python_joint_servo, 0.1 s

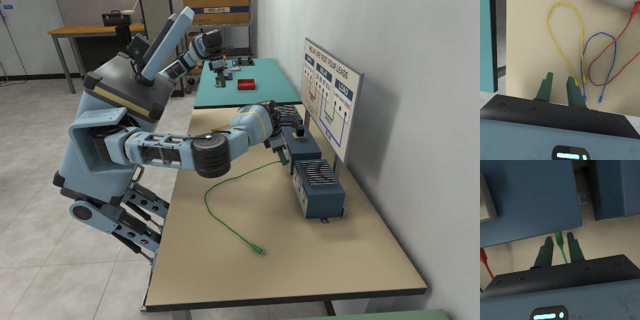R joints 125 29 -90 90 75 -83 62, 627 -133 900, 34 0 -94, 0 -100 0, 28. L joints 133 71 -66 122 105 -111 54, 411 345 1054, 18 0 -98, 0 -100 0, 28. Torso joints 336. Base. Camera 437 -1037 1467, 3 85 -53, 100 -5 -3
right.servo_j([2.181, 0.504, -1.563, 1.567, 1.310, -1.441, 1.081])
right.gripper.move(0.028)
left.servo_j([2.330, 1.233, -1.143, 2.123, 1.825, -1.940, 0.941])
left.gripper.move(0.028)
torso.move(0.336)
base.move(0.000, 0.000, 0.000)

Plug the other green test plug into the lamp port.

right.servo_j([2.187, 0.508, -1.558, 1.577, 1.315, -1.450, 1.085])
